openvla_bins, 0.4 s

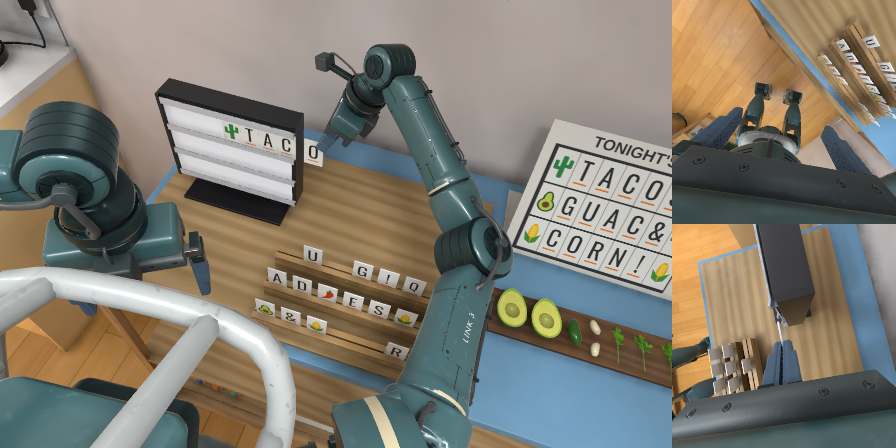R -21 -149 828, -49 41 77, 30 -75 59, 1. L -208 75 495, -6 60 80, 97 -15 19, 110. Base. Camera 832, 7 -60 -80

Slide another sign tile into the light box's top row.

109 123 131 128 128 128 1 128 128 128 128 128 128 255 128 128 128
